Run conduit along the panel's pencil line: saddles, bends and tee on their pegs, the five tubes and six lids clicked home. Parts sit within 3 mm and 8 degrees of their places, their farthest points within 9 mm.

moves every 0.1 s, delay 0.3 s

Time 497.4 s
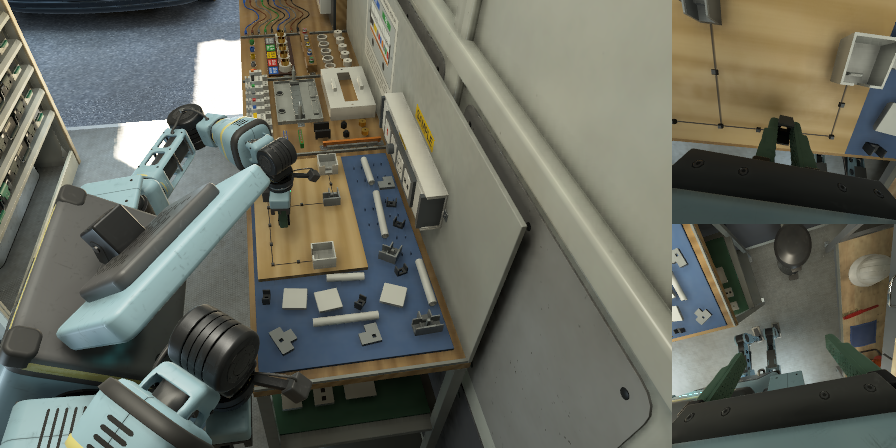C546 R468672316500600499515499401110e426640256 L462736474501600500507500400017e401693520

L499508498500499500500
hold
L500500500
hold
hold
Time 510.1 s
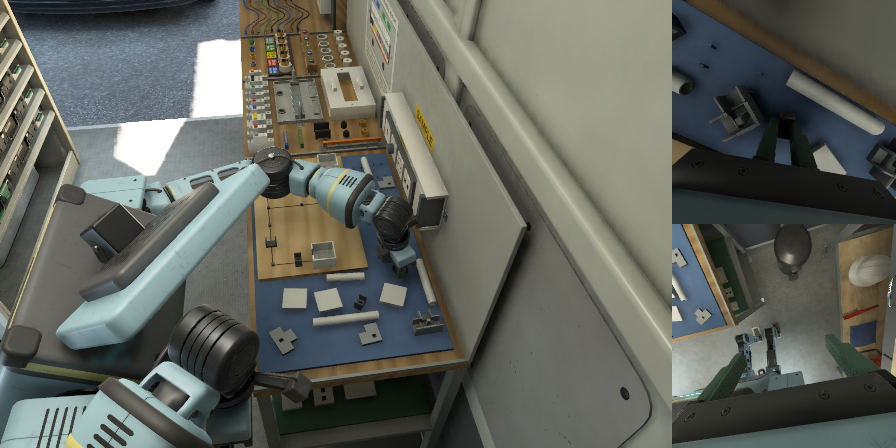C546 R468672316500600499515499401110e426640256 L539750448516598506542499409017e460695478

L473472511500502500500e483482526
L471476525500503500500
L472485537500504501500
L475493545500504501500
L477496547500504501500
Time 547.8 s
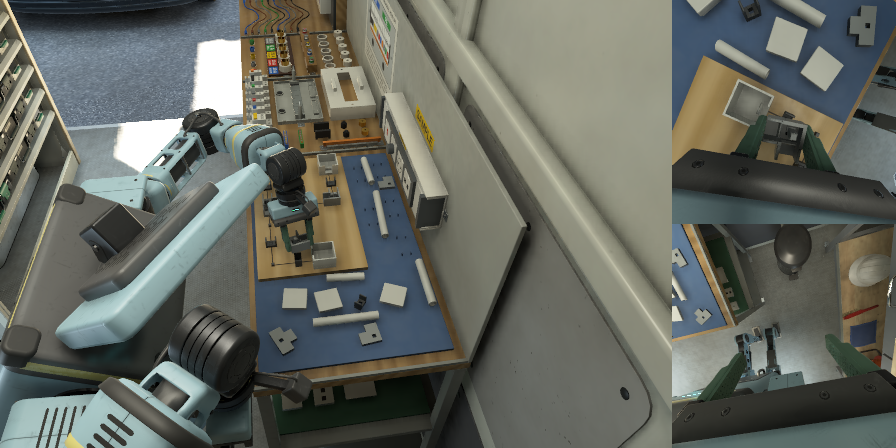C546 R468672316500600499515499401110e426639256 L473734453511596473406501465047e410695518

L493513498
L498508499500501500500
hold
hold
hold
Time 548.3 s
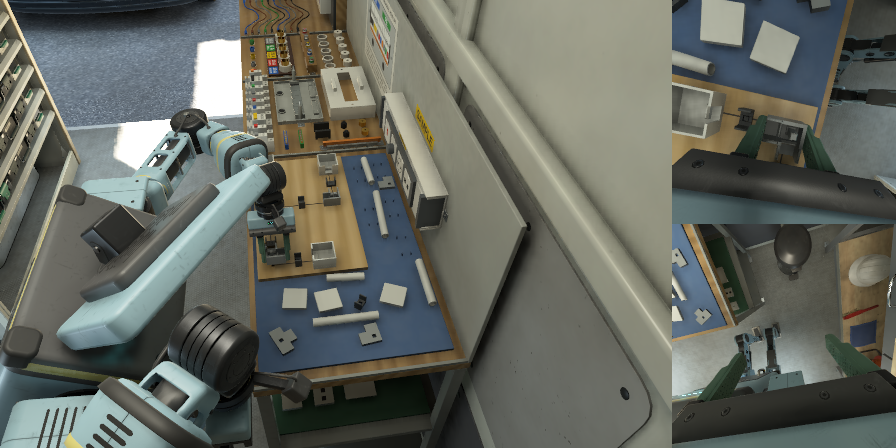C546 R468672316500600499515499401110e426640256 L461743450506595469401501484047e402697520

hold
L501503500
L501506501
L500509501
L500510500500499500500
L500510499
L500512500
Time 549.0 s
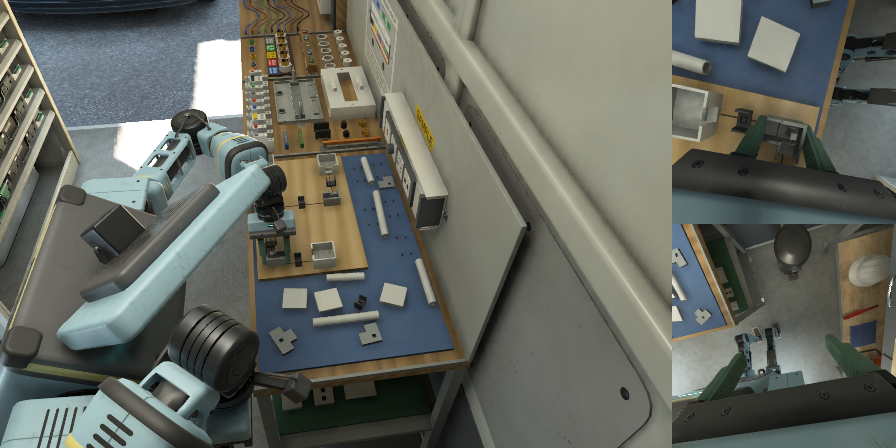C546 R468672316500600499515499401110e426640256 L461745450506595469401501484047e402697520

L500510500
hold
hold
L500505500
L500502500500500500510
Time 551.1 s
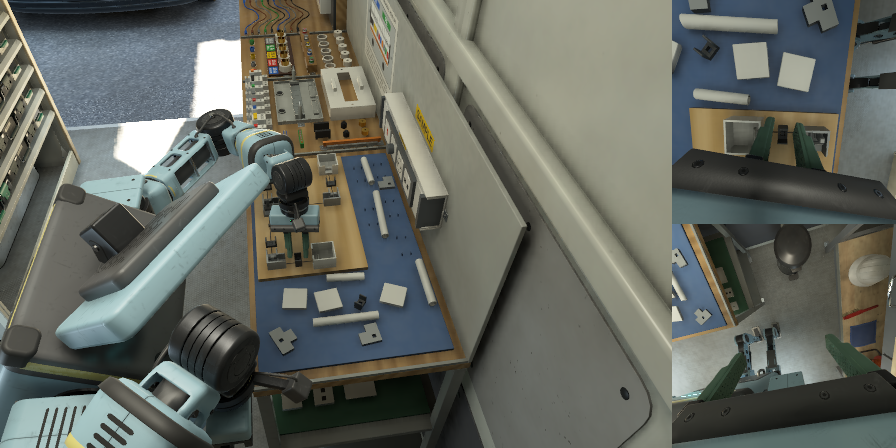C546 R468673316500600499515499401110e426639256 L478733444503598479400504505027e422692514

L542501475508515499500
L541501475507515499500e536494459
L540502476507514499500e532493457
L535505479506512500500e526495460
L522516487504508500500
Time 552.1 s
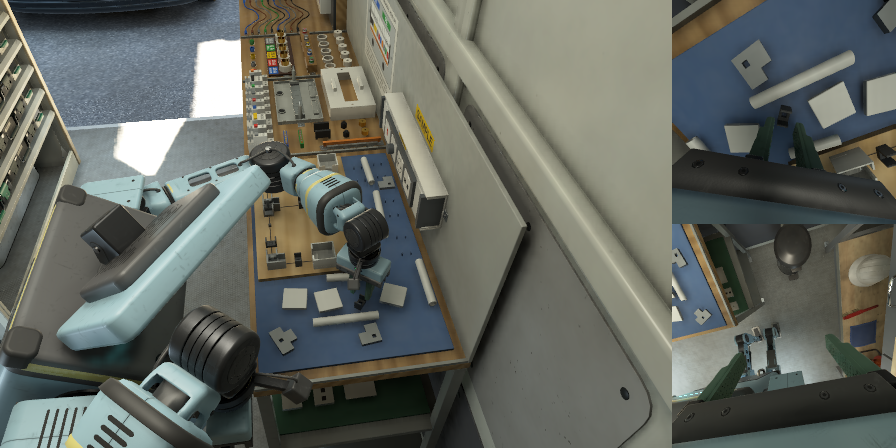C546 R468672316500600499515499401110e426640256 L514741423500600500413500549027e460691478

hold
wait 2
L499504500
L499509500
L500513500
L500515500
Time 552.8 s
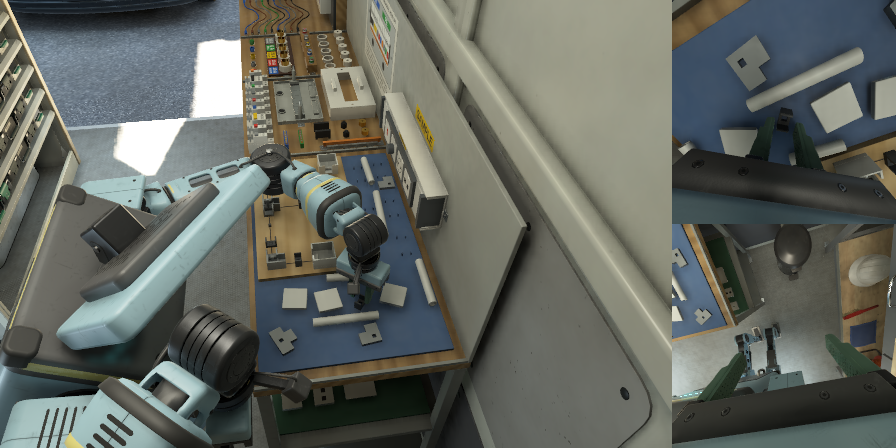C546 R468672316500600499515499401110e426640256 L514743423500600500413500549027e460693478

L500512500
L500508500
hold
L500501500
L500500500499501500481
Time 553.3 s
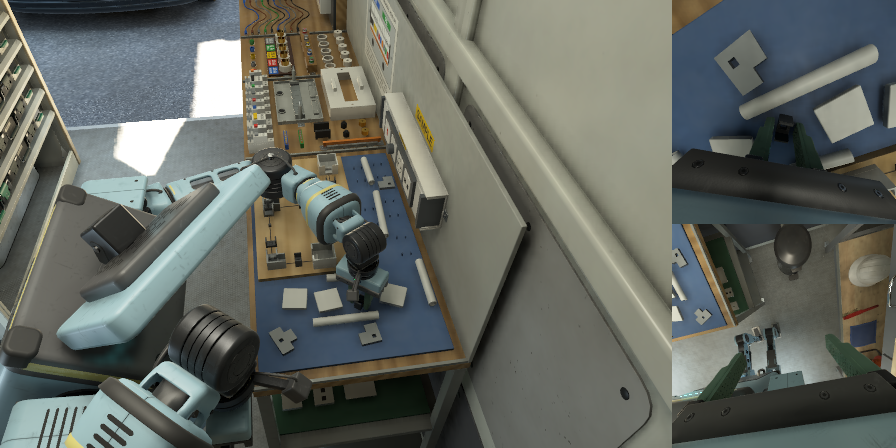C546 R468672316500600499515499401110e426640256 L514750423500600500413500549027e460696479

hold
L500500500500500500500
hold
hold
hold
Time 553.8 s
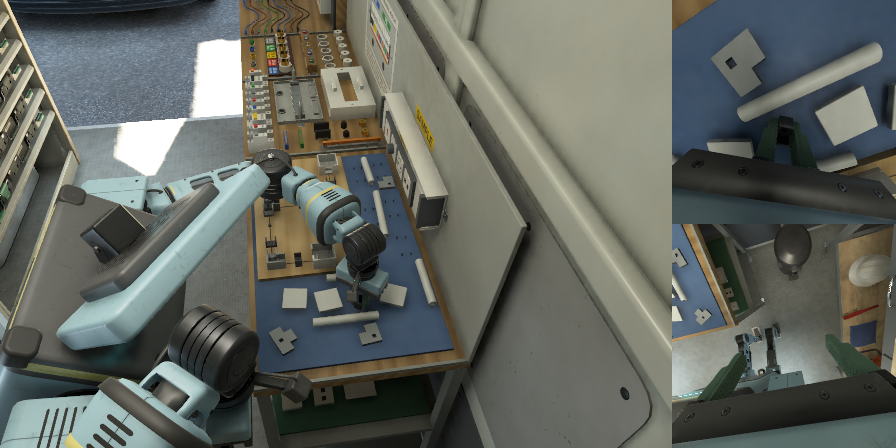C546 R468672316500600499515499401110e426640256 L514751423500600499413501549017e460697479

L500491501
L498481503500501500500
L488473512500505500500e492484513
L478471522500509500500
L471477531500512500500
L466488536500515501500
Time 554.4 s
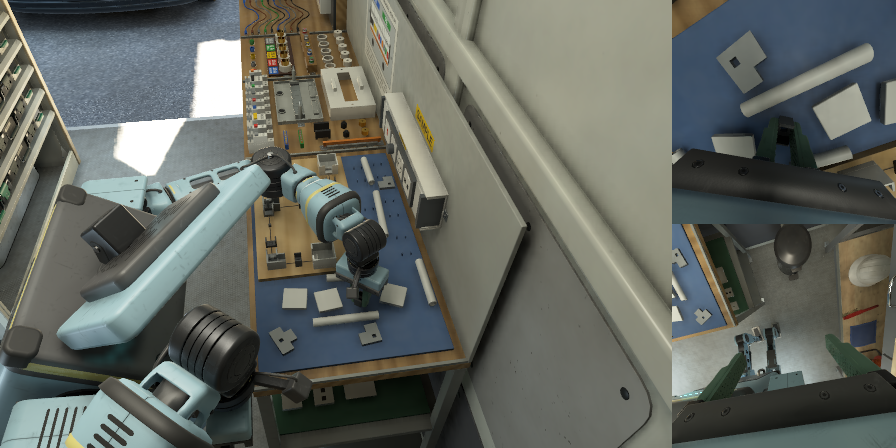C546 R468672316500600499515499401110e426640256 L513747423500600499413501550017e459695479

L464494538500516501500
L463498538500516501500e463501537
L463499538500516500500e459499535
L463499539500516500500
L463500538500515501500
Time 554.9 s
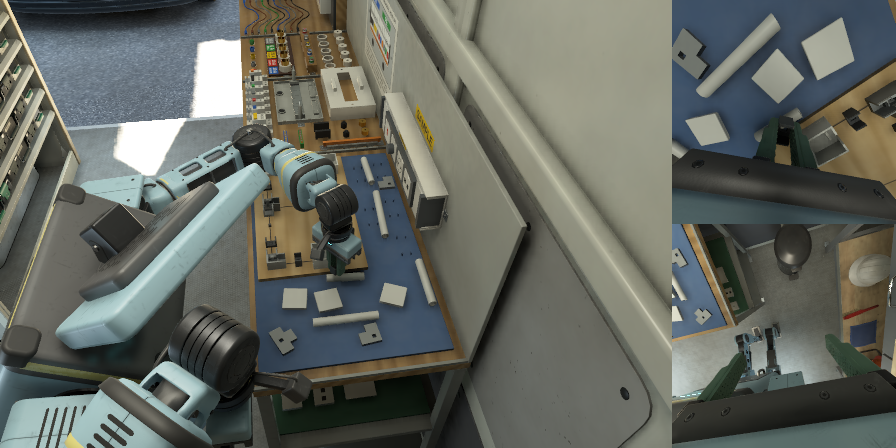C546 R468672316500600499515499401110e426640256 L497736440501600499428501569017e445691497

L463502538501515501500
L463500538501516501500
L463500538500516501500
L464501538500516500500
L465504537500515500500
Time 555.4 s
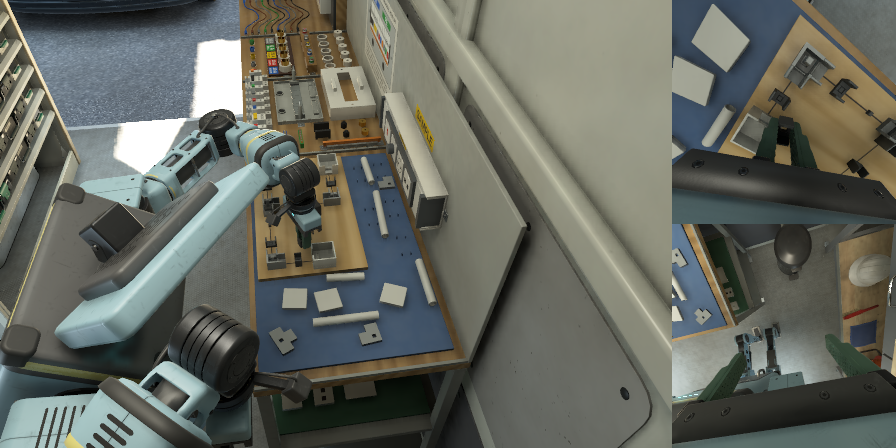C546 R468672316500600499515499401110e426639255 L476737461501600500451501587017e420692514

L470510532500513500500
L477515525500510500500
L486515514501506501500
L494512505
L499507501500501500500
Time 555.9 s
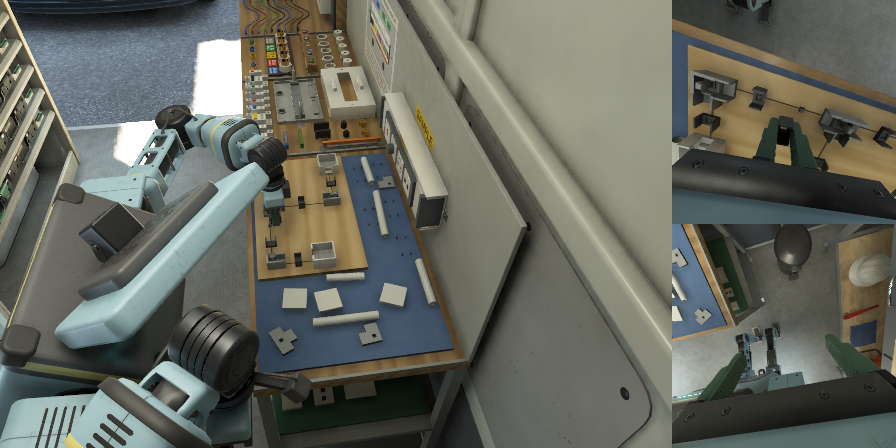C546 R468672316500600499515499401110e426639255 L457739481501600499478501598017e391695521

hold
hold
hold
hold
hold
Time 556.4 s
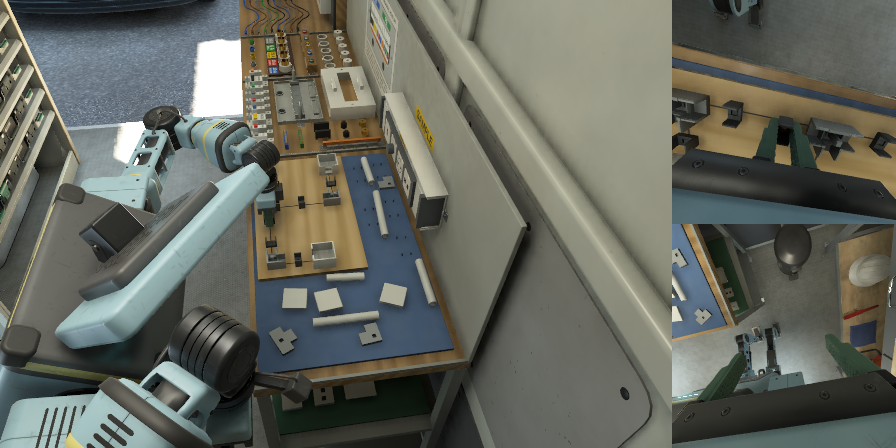C546 R468672316500600499515499401110e426639256 L453744485501600500484500599017e384696521

L500503500
L500506500
L500508500
L499510500
L499511500
L500512500
L500510500
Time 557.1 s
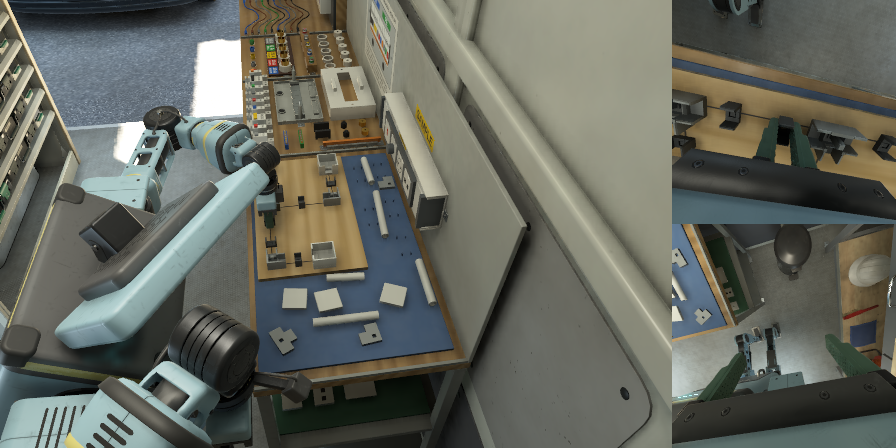C546 R468672316500600499515499401110e426639256 L453746485501600500484500599017e384696521

hold
L500510500499501501500
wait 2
L500506500500500500500
L500502500500500500510
L500501500500500500506
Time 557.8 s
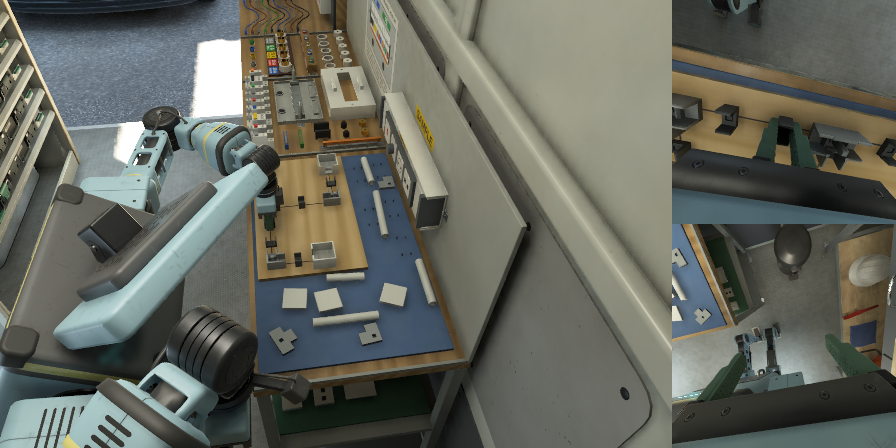C546 R468672316500600499515499401110e426639256 L453748485501600500484501599017e384696521

hold
hold
L500498500
L500491500
L501481500
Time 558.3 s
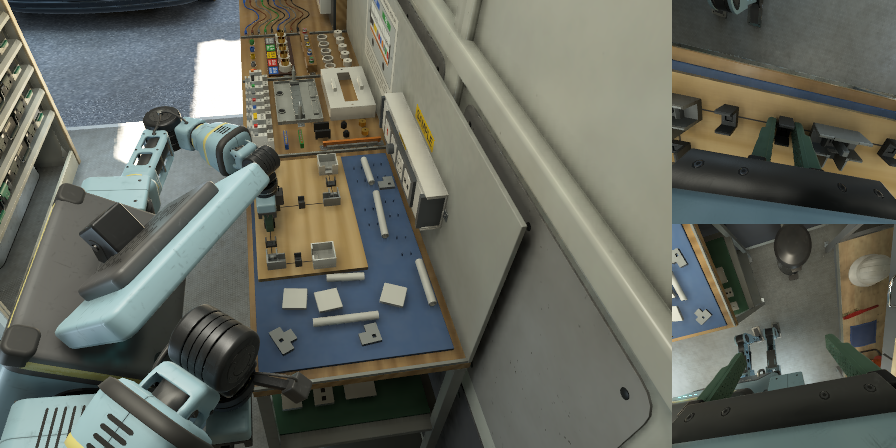C546 R468672316500600499515499401110e426639256 L453748485501600500484501599023e384696521

L502471498
L506466495
L520476485
Re500501500 L534489475500501500500e549495496
L541497470500502501500e555494492
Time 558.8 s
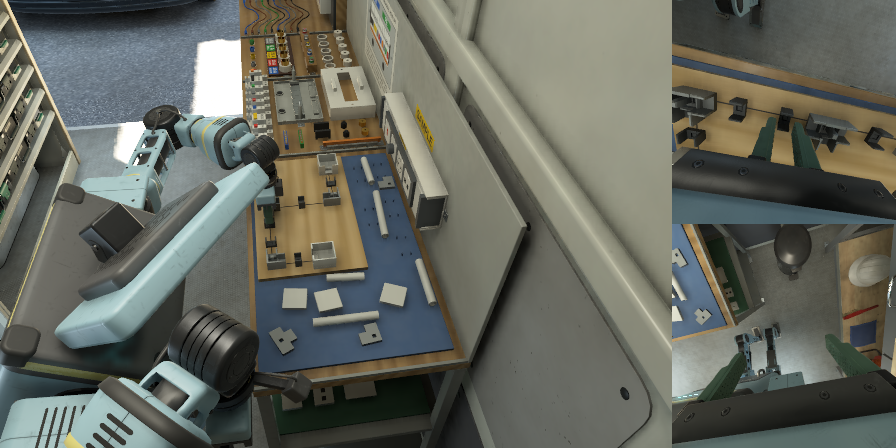C546 R468672316500600499515499401110e426639256 L453738484502600500484501599023e385695521

L542499468500502500500e554494488
L541501468
L541501469500501500500
L542501468500502500500
L542500468
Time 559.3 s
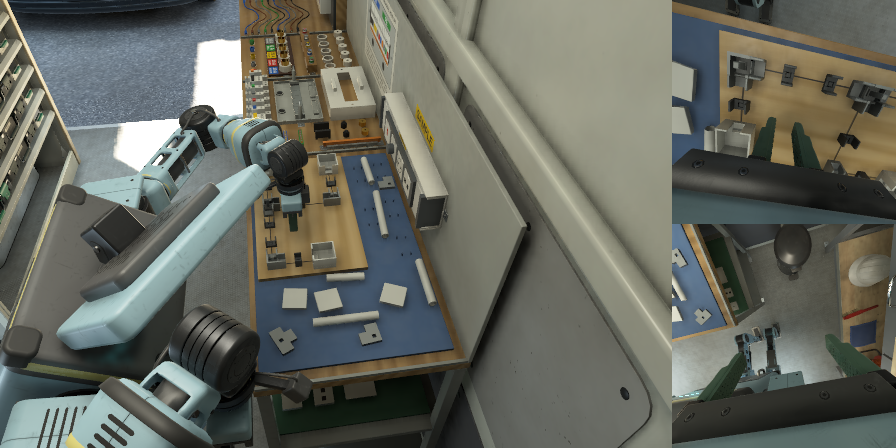C546 R468672316500600499515499401110e426640256 L473733470501600500487501599023e410692518

L542500468500502499500e543496471
L541500468e540496469
L540501470500501500500e536498468
L536504473500501500500e531500469
L524515482500501499500e519505480
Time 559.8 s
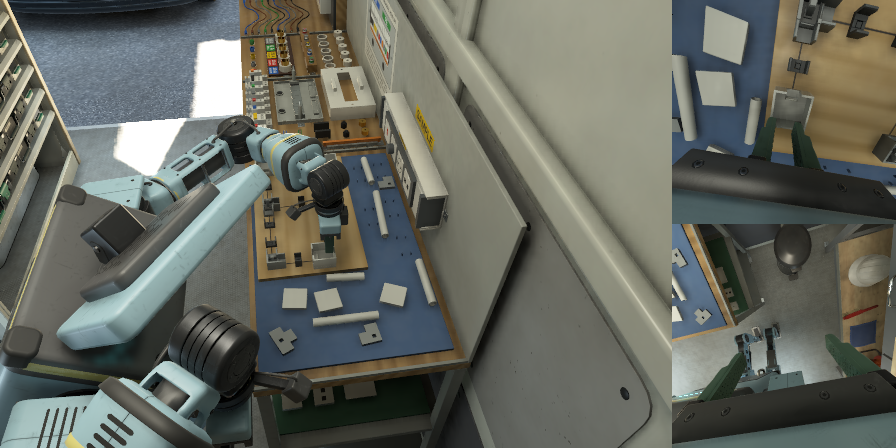C546 R468672316500600499515499401110e426640256 L496733452500600500490500599023e436691505

L511524492500501499500e506510493
L503522499e500509500
L501515500
L499510500
hold
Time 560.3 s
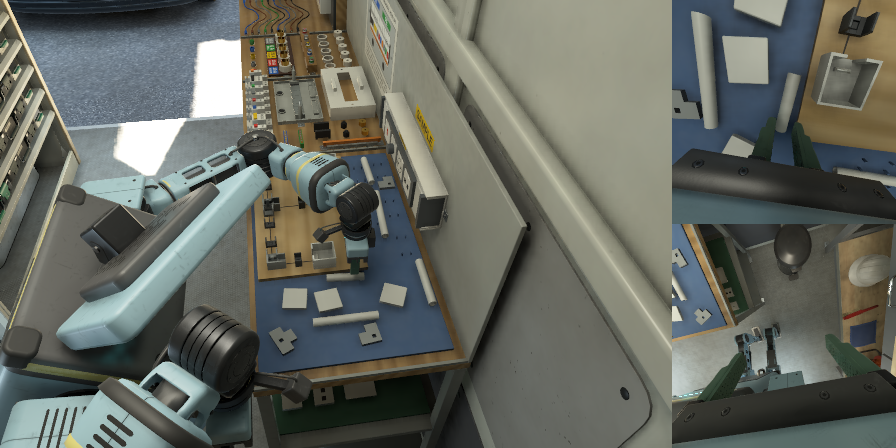C546 R468672316500600499515499401110e426640256 L510740442500600500491501600023e450693492

hold
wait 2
L500504500
L500509501
L499512501
L499513500
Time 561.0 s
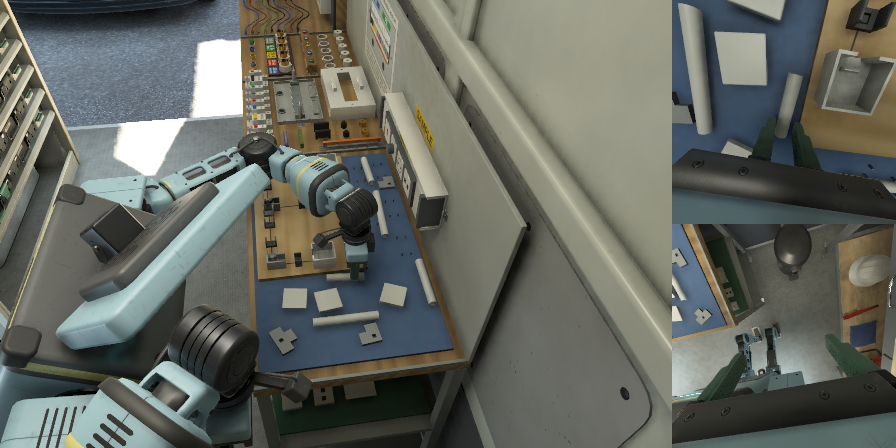C546 R468672316500600499515499401110e426640256 L510743442501600499491501600023e450694492

L500511500
L500507500
L500504500
hold
L500500500
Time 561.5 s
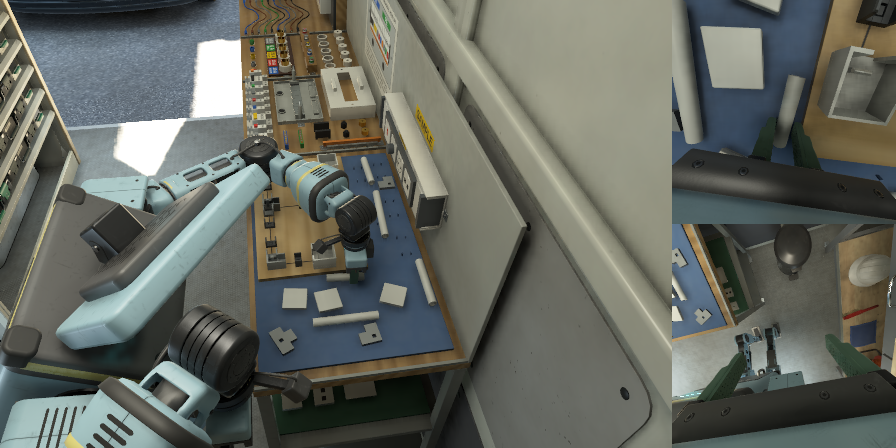C546 R468672316500600499515499401110e426640256 L510749442501600499491501600023e450697492

L500500500500500500486
hold
hold
L500500500
hold
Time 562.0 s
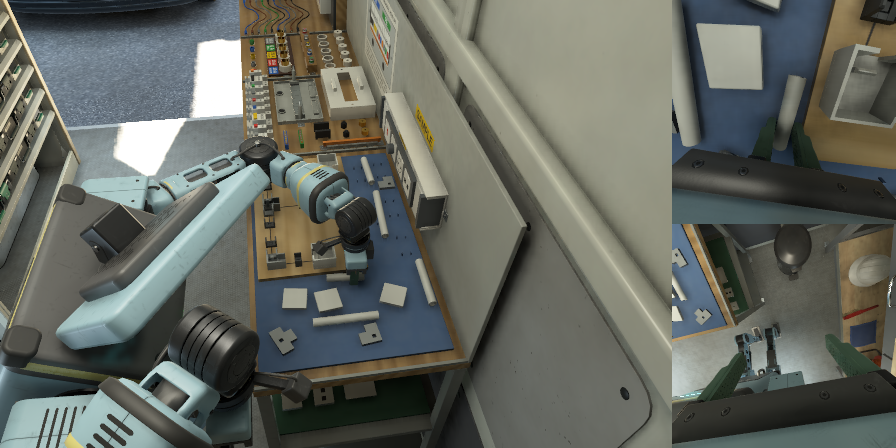C546 R468672316500600499515499401110e426640256 L510750442501600499491501600021e450698492

hold
L500492500
L499482500
L497469501
L491462504500499500500e494481506
L476471509500498500500e484486517
L461483515500497500500e474493526
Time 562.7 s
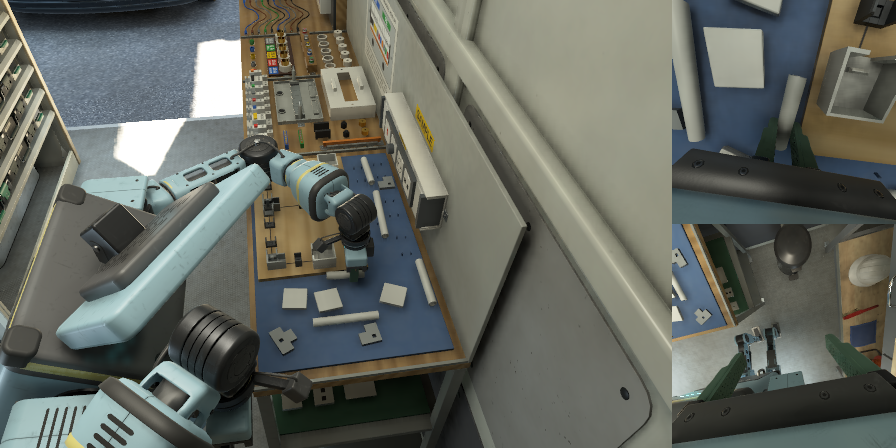C546 R468672316500600499515499401110e426640256 L509746442501600499491501600018e450696493

L454493518500497501500e468497529
L454497518499497501500
L460502515499497501500
L467503512500497501500
L480505507
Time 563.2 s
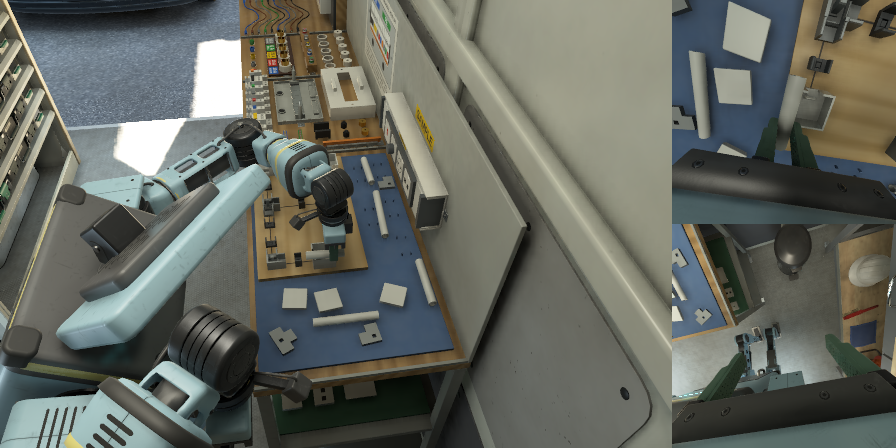C546 R468672316500600499515499401110e426639256 L494733448501600500488500599018e439690503

L491508503
L498506501
hold
hold
hold
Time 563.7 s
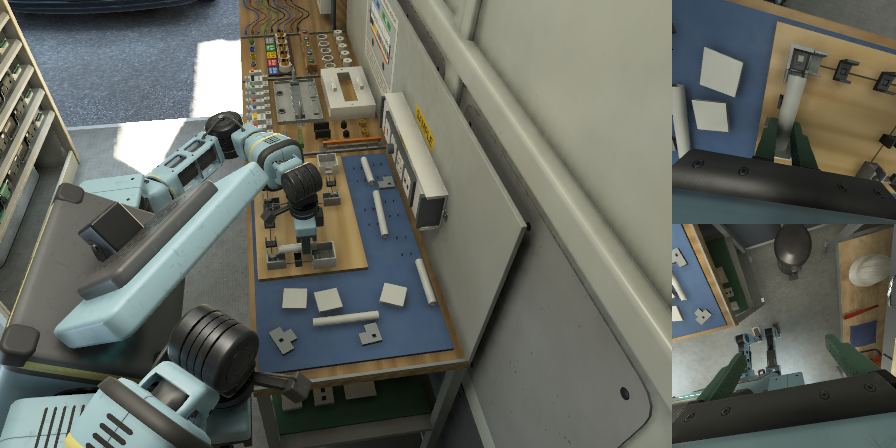C546 R468672316500600499515499401110e426639255 L479736454501600499484501599018e428692511

hold
L500504500
L499509500
L499513500
L500515500
L500514500
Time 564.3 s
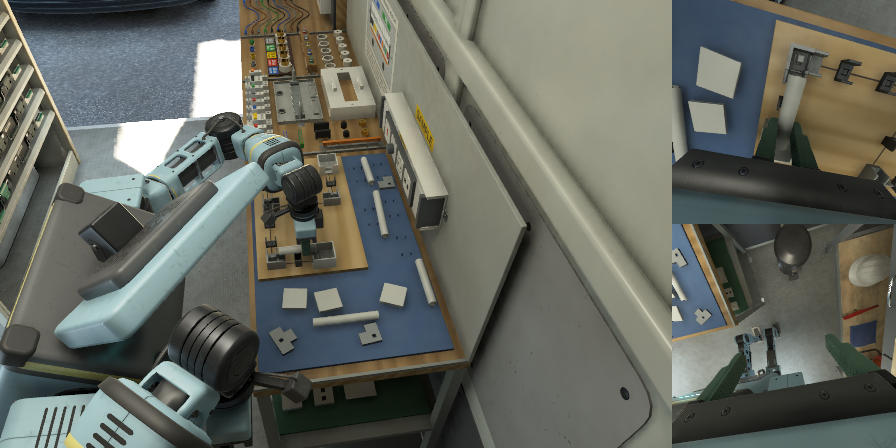C546 R468672316500600499515499401110e426639255 L479737454500600499484501599018e428693511

L500512500
L500510500
L500510500
L500510500
L500514500
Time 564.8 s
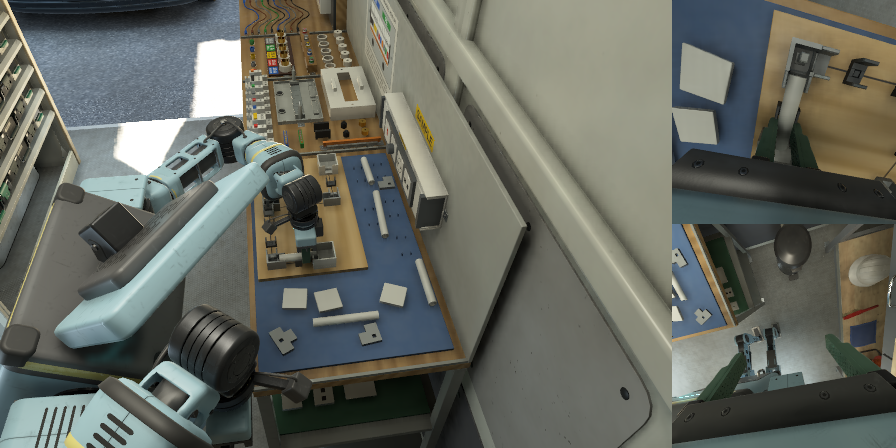C546 R468672316500600499515499401110e426639255 L479745454500600499484501599018e427696511

L500515500
hold
hold
L500508500500500500500
L500502500500500500510
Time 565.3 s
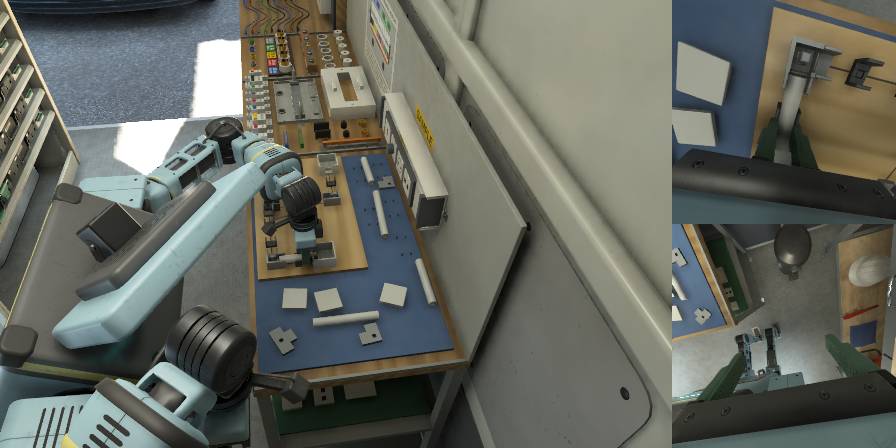C546 R468672316500600499515499401110e426639255 L479745454501600500484501599018e427697511

L500501500500500500506
hold
hold
L500498500
L500491500
L501482500
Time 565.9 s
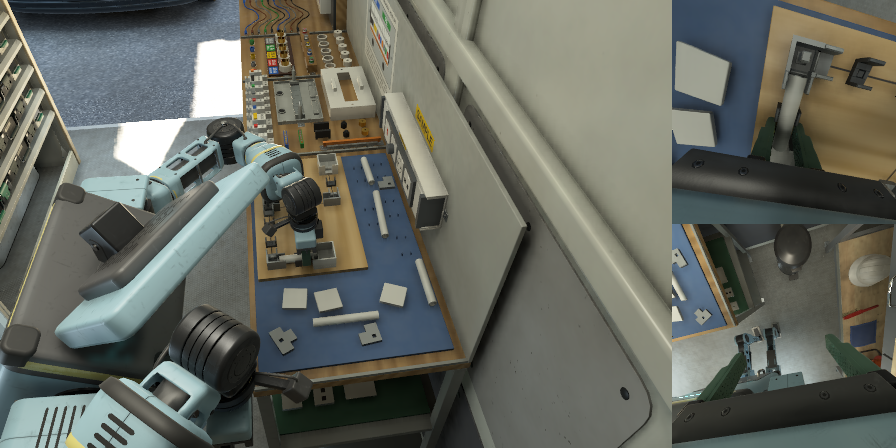C546 R468672316500600499515499401110e426639255 L479746454501600500484501599024e427697511

L501472499e502487499
L503467496500500500504e506483496
L512475484
L522487470
L527496462
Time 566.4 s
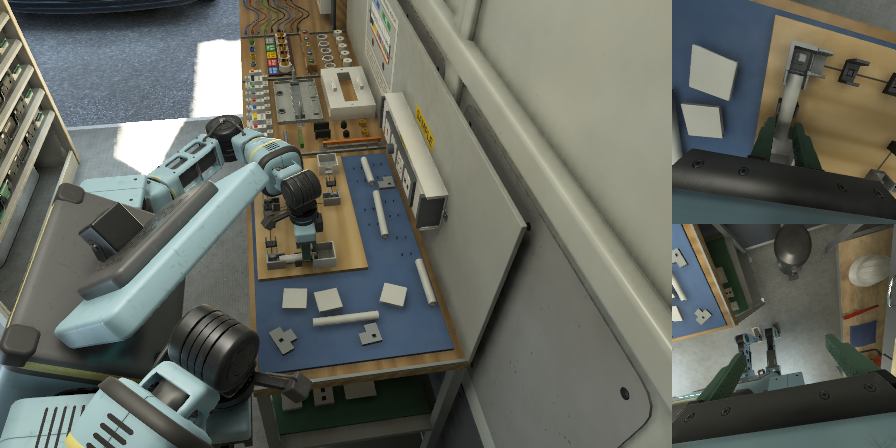C546 R468672316500600499515499401110e426639256 L479738454502600500484501599024e427694511

L528499461
L529500460e535495465
L529500459e532495464
L528500460500500500500e530497461
L528501461e527498460
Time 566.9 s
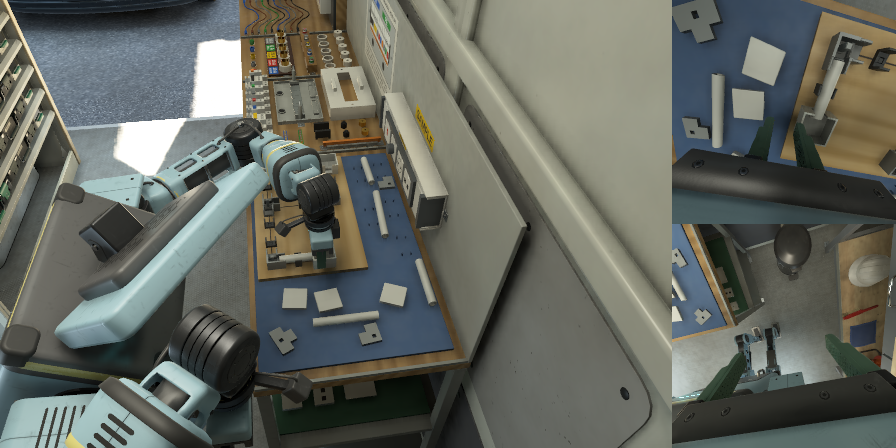C546 R468672316500600499515499401110e426639255 L491731438501600500484500599028e444690499

L526505464e522499463
L522513470
L513522483
L504528495
L500523500499500500500
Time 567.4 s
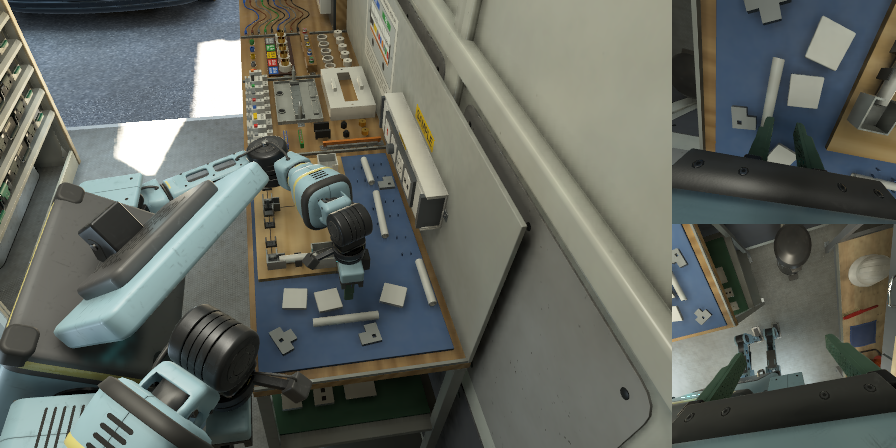C546 R468672316500600499515499401110e426639255 L506732417500600500484500599028e460688478

L499514501
L500507500
hold
L500500500
hold
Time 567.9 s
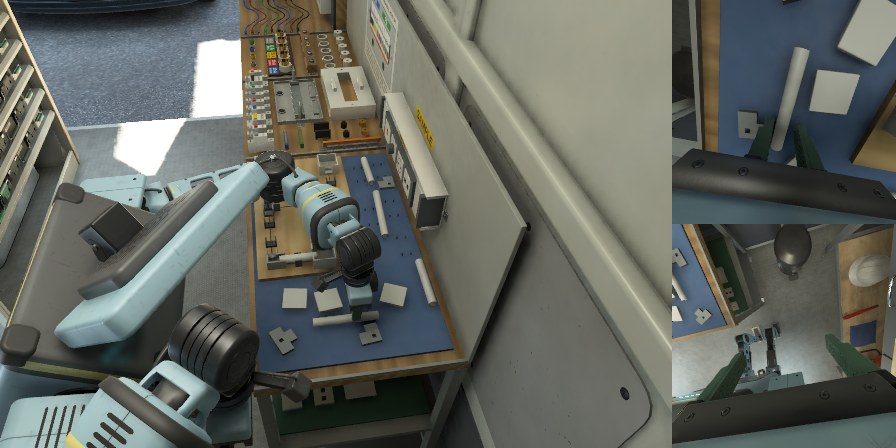C546 R468672316500600499515499401110e426639255 L510743412500600499484501599028e462694473

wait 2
L500504500
L500509500
L499514500
L500514500
L500511500
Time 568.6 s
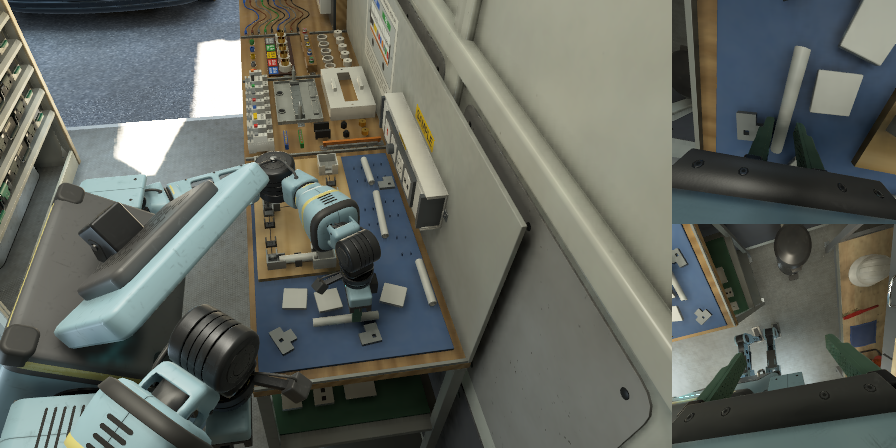C546 R468672316500600499515499401110e426639255 L510744412500600499484501599028e462695474

L500507500
L500504500
L500501500
hold
L500499500501501500481
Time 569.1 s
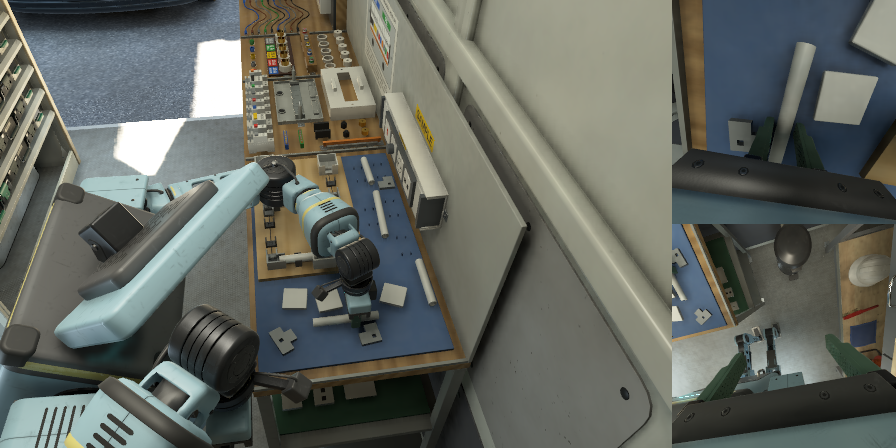C546 R468672316500600499515499401110e426639255 L510750412500600499484501599028e462698474

hold
L500500500500500500500
hold
hold
hold
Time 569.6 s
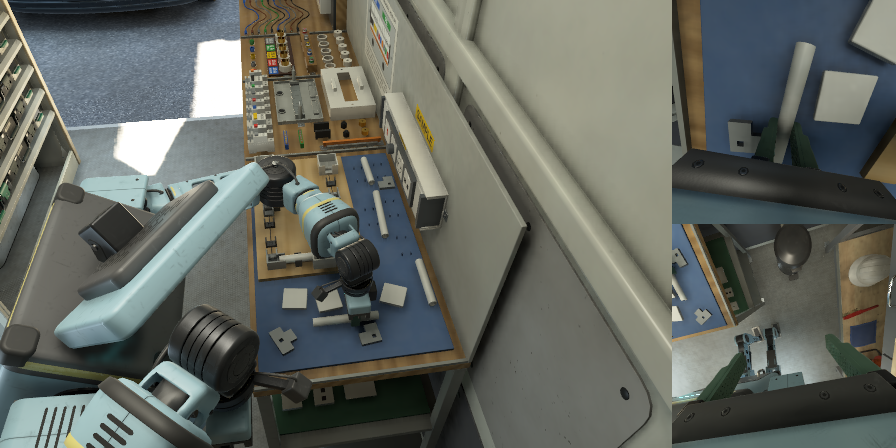C546 R468672316500600499515499401110e426639255 L510750412500600500485500599019e462698473

L500491500e500492500
L499481503e498487504
L496473514e494485512
L491470527
L488475540
L485486547
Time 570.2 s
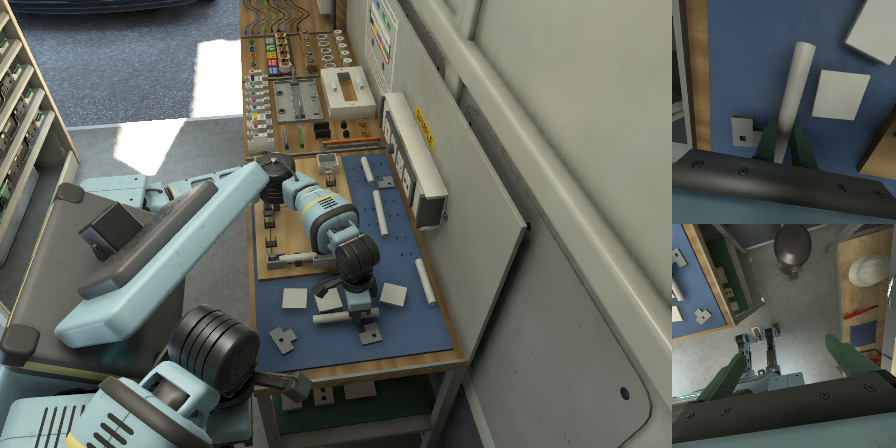C546 R468672316500600499515499401110e426639255 L510746413501600500484501599018e462695474

L484493549
L484497550e469497537
L484499551
L484500550
L483501551
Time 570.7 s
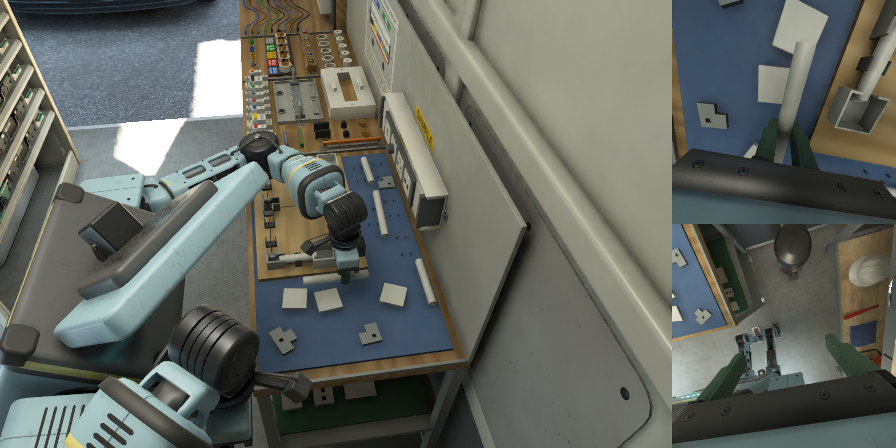C546 R468672316500600499515499401110e426639255 L503735434501600499485501599018e451691491

L484500550
L484500550
L484500550
L484500550
L484500551e467499515
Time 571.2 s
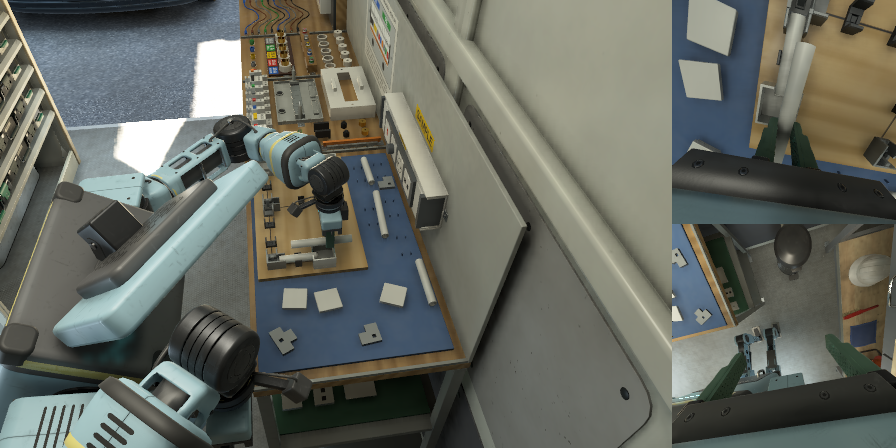C546 R468672316500600499515499401110e426639255 L493735462501600499485501599018e432692508

L484500550e467498513
L484499549
L486500544
L488503537
L493505524
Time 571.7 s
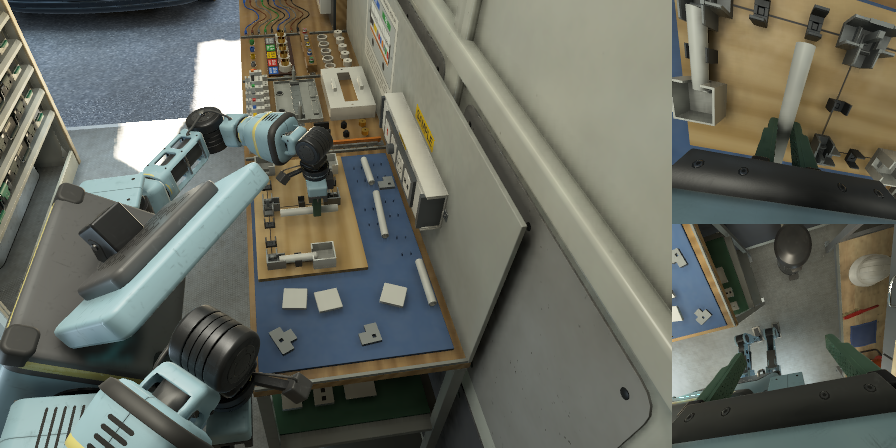C546 R468672316500600499515499401110e426639255 L484735490501600499485501599018e412693517

L497507512
L499505504
hold
hold
hold
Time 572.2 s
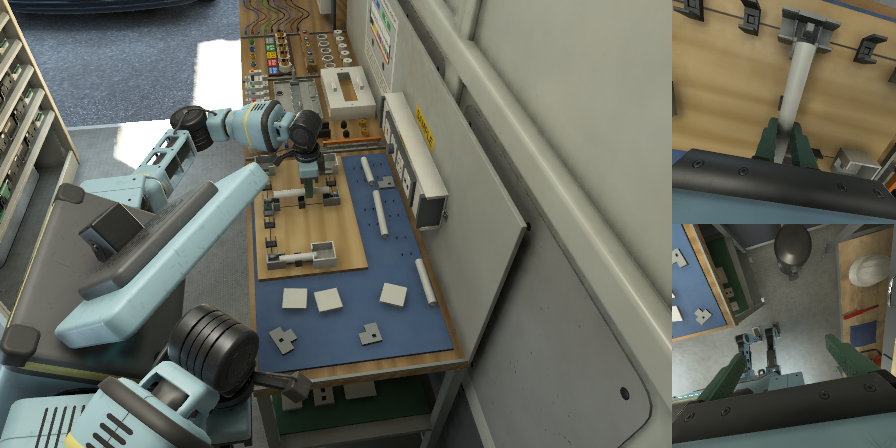C546 R468672316500600499515499401110e426639256 L479737506501600499485501599018e403694520

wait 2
L499504500
L499508500
L499512500
L500513499
L500512500
L500509500
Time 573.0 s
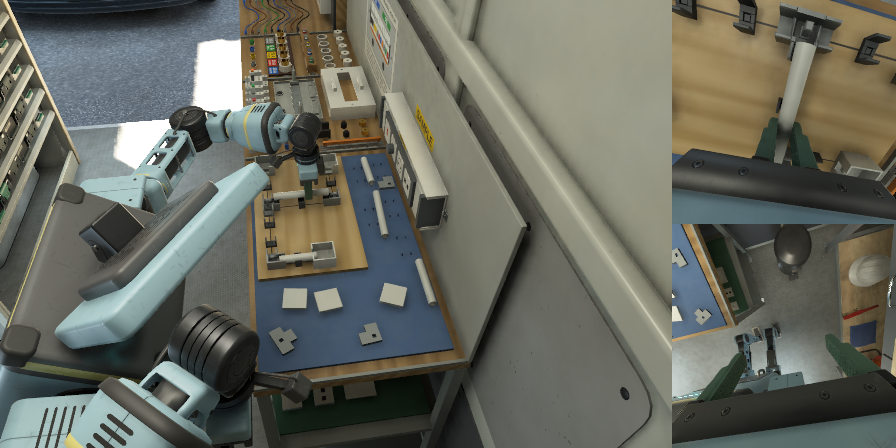C546 R468672316500600499515499401110e426639256 L478739507501600499484501599018e402695520

L499509500
L499509500
L500511500
L500515500
hold
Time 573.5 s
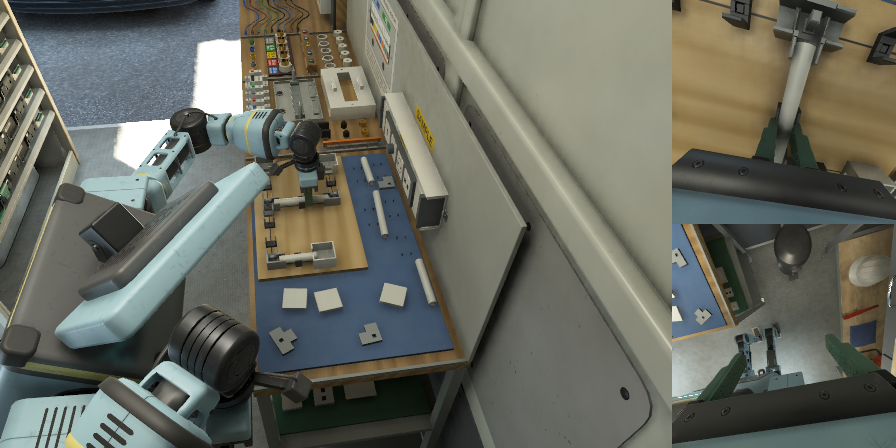C546 R468672316500600499515499401110e426639256 L478745507501600500484501599019e402696520

L499516500
hold
hold
L499508500
L499502500500500500510
L499501500500500500506
